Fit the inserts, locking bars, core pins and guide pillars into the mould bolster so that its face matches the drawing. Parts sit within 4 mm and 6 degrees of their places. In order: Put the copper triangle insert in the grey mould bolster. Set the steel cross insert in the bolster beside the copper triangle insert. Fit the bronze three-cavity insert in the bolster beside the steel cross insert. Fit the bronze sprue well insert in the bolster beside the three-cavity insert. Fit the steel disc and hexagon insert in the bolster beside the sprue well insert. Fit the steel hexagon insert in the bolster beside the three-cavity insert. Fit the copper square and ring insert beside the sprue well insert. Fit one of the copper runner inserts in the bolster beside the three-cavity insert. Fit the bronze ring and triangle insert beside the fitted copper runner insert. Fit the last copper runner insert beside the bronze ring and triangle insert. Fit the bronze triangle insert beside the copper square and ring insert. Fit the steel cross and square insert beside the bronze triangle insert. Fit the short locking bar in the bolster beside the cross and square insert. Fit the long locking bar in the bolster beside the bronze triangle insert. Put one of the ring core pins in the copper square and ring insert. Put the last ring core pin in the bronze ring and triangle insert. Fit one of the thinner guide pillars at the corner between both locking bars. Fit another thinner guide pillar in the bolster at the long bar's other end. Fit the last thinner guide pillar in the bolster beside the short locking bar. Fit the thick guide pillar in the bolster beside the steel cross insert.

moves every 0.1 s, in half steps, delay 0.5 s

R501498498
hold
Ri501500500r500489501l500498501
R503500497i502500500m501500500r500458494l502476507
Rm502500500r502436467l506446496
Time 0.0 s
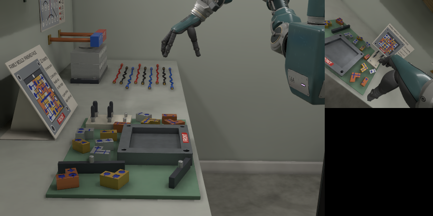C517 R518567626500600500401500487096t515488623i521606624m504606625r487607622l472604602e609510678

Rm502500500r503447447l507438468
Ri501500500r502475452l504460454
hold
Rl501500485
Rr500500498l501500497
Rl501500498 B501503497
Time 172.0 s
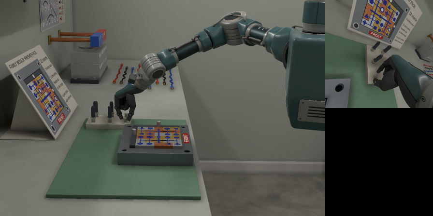C517 R468627621499600501414499550006t515532624i515562626m506543574r490540566l479539560e565544625

Rt501507498i501493497m500500498r500500498l500500498
R503500497t501511496i501489495m500500497r500500497l501500497
Rr500500497
Rt501512496m500500497r500500497l501500497
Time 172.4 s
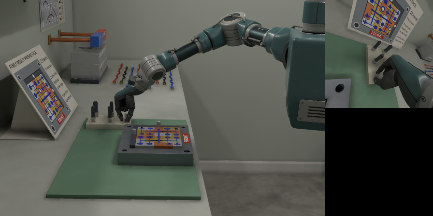C517 R468627621499600501414499550002t515534624i516559626m506543574r490540566l479539560e565544625

Ri502490497m500500497r500500497
Rm500500497r500500497l500500498
Rm500500497r500500497l500500498
hold
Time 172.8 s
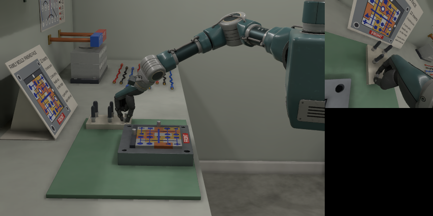C517 R468627621499600501414499550001t515535624i516557625m506544572r490540564l479539558e565544625

R501494498i501489496m500500497r500501497l500501498
R501474498
R504448493m500500497l500501498
R512424472500502500500m500500497r499501498
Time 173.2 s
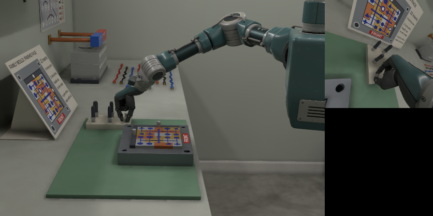C517 R468627621499600501414499550000t515536624i516557626m506544569r491540561l479540555e565544625

R523418446500504500500
R532438413500508500500
R542468393501510498500t502511497m500501499r500502499l500501499e495478495
R545490384501510498500e480482488
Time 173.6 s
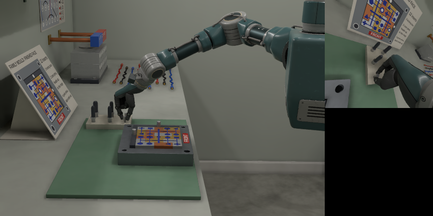C517 R468622620499600501414499550000t515535624i516557625m506544566r491541558l479541553e566542625

R545498382500510500500e469488483
R547502382500510500500e462490479
R547500382498510499500e455492475
R545502384499510498500e445492468
